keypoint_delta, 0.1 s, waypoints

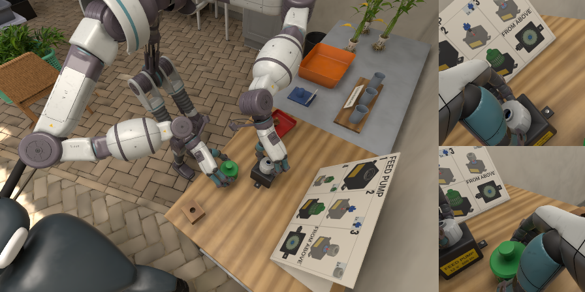R 11 785 420, 68 74 5, 7 -1 -100, 69, tips 21 11 153, 29 101 154, 6 101 155. L 160 727 412, 1 100 2, -65 -1 76, 50, tips 23 -21 153, 29 -92 154, 5 -91 154. Base. Camera 1674, -3 82 57, 100 3 0

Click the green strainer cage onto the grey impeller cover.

R501500499500500484497501518t501522498i500488499m500496499 L504499502518500494477500500t502464491i500523494m501512496 B500500500
